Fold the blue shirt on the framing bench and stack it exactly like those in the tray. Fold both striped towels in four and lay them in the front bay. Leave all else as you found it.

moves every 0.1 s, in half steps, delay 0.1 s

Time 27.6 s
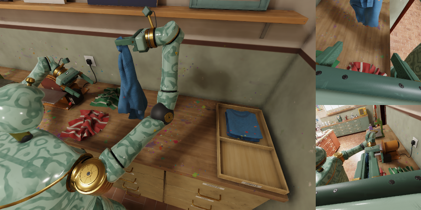C544 R455553392404517520520500598005e500605344 L399620404579557480475500403110e300632400

hold
hold
hold
hold
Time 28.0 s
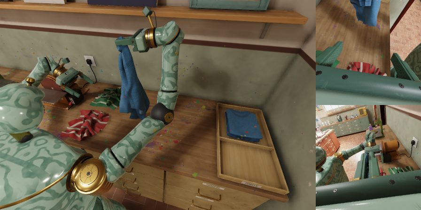C544 R455553392404517520520500598005e500605344 L399620404579557480475500403110e300632400

hold
hold
hold
hold
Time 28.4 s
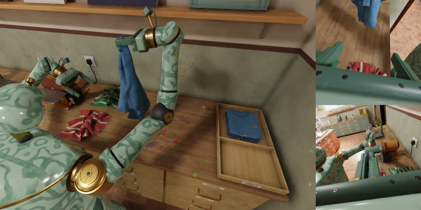C544 R455553392404517520520500598005e500605344 L399620404579557480475500403110e300632400

hold
hold
hold
hold
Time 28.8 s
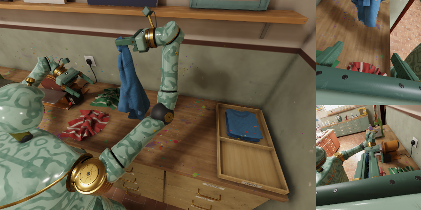C544 R455553392404517520520500598005e500605344 L399620404579557480475500403110e300632400

hold
hold
hold
hold
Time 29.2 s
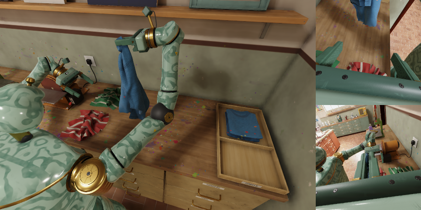C544 R455553392404517520520500598005e500605344 L399620404579557480475500403110e300632400

hold
hold
hold
hold
hold
